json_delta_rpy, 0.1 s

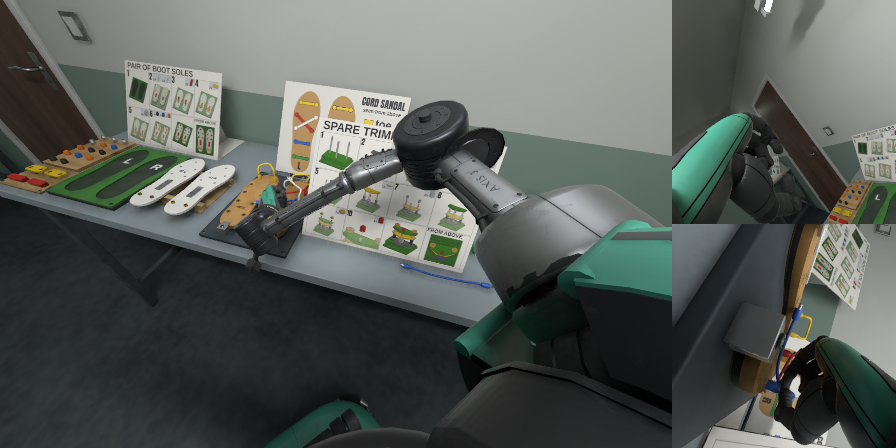R 591 -205 53, 30 -87 -40, 95 32 1, 0, tips 15 38 107, 19 53 109, 6 45 62, -10 44 55, -22 42 51. L 474 232 586, 76 0 -65, -65 0 -76, 15, tips 17 -25 107, 17 -68 108, 7 -43 75, -10 -40 66, -21 -39 60. Base. Head -30 38. Camera 123 -43 457, 60 -40 -69, -50 -86 6

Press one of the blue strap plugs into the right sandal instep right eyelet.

{"right": {"position": {"x": 0.1, "y": -0.3, "z": -1.7}}}
